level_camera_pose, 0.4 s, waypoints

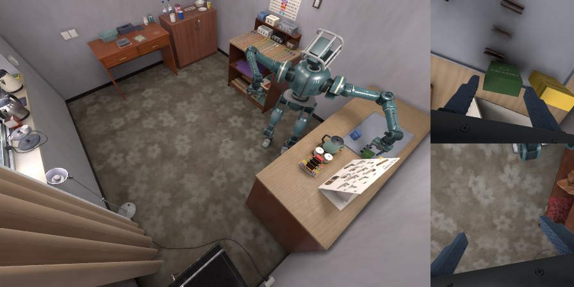R 305 1093 1175, 0 100 0, 86 0 -52, 110. L 1173 1202 688, -2 100 0, 71 1 -71, 68. Base. Camera 1298, -2 84 54, 100 3 0
R576773544500600500586500448110 L793801422498600500571501429068 B500500500

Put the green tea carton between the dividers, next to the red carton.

L793805422498600501571502429068
